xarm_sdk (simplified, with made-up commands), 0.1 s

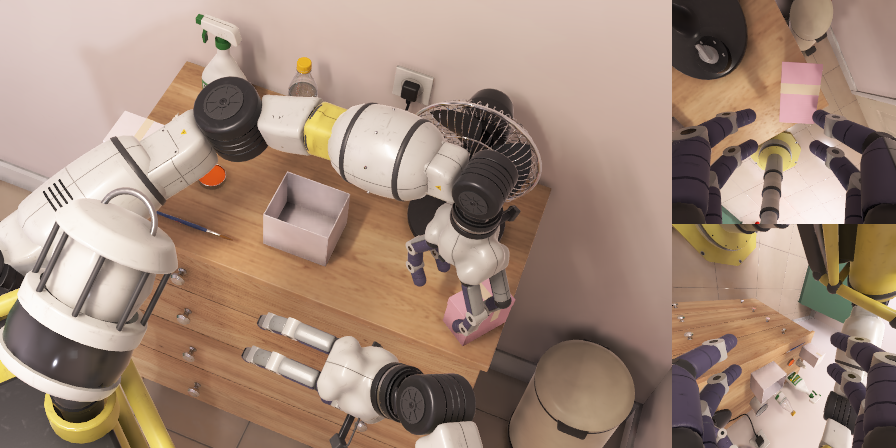R 428 -37 214, -24 72 -66, -60 42 68, 156, tips 29 -91 235, 29 91 235, -29 91 235, -29 -91 235. L 771 -5 127, 0 -1 -100, 10 -100 1, 93, tips 29 59 235, 29 -59 234, -29 -59 234, -29 59 234. Camera 39 -672 1698, 32 47 -82, 87 -49 6
right.set_servo_cartesian([427.9, -37.2, 214.4, 134.2, 19.3, -143.8])
right.set_gripper_position(657)
right.move_thumb(29.5, -90.7, 234.6)
right.move_index(29.5, 90.6, 234.7)
right.move_middle(-29.5, 90.6, 234.6)
right.move_ring(-29.5, -90.8, 234.7)
left.set_servo_cartesian([771.2, -5.4, 127.3, 179.7, 0.2, 5.7])
left.set_gripper_position(392)
left.move_thumb(29.4, 59.5, 234.6)
left.move_index(29.5, -59.3, 234.3)
left.move_middle(-29.5, -59.3, 234.3)
left.move_ring(-29.5, 59.3, 234.4)

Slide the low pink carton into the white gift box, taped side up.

right.set_servo_cartesian([428.1, -37.3, 214.4, 134.2, 19.3, -143.8])
right.set_gripper_position(658)
right.move_thumb(29.5, -90.9, 234.6)
right.move_index(29.5, 90.9, 234.6)
right.move_middle(-29.5, 90.9, 234.6)
right.move_ring(-29.5, -91.1, 234.7)
left.set_servo_cartesian([790.2, -11.2, 124.3, 179.7, 0.2, 5.2])
left.set_gripper_position(375)
left.move_thumb(29.4, 58.5, 234.6)
left.move_index(29.5, -58.3, 234.3)
left.move_middle(-29.5, -58.3, 234.3)
left.move_ring(-29.5, 58.3, 234.4)
